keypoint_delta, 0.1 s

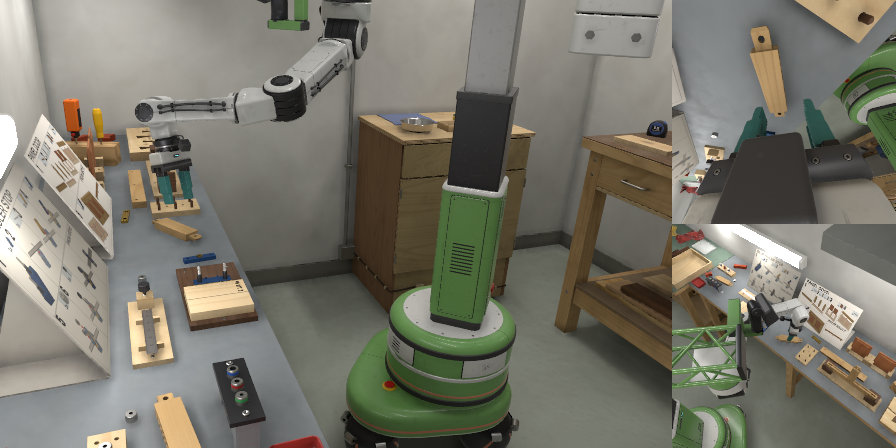R -395 529 1433, 19 96 -19, 57 5 82, 54. Base. Camera 622, 1 38 92, 100 -4 0

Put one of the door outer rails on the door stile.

R496518474516499497521492494 B500500500
